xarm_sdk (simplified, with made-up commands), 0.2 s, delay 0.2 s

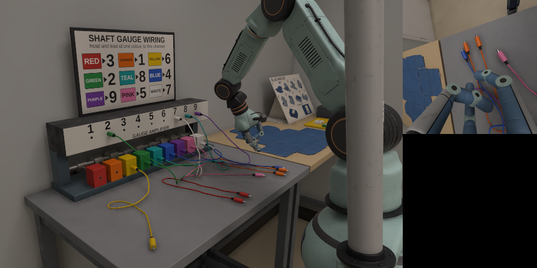R 355 -232 946, -33 -37 -87, 58 65 -50, 26, tips 0 29 102, 15 9 146, -15 8 146. Base. Camera -174 737 1295, 62 -74 -27, -77 -64 1
arm.set_servo_cartesian([354.6, -232.1, 945.7, -150.3, 0.0, 138.0])
arm.set_gripper_position(156)
arm.move_thumb(0.0, 28.7, 102.1)
arm.move_index(15.0, 8.8, 146.3)
arm.move_middle(-15.0, 8.4, 146.5)
base.move(0.0, 0.0, 0.0)

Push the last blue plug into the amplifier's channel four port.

arm.set_servo_cartesian([330.7, -270.5, 903.5, -150.0, -0.2, 118.7])
arm.move_thumb(0.0, 28.6, 102.1)
arm.move_index(14.9, 8.8, 146.3)
arm.move_middle(-14.9, 8.4, 146.5)
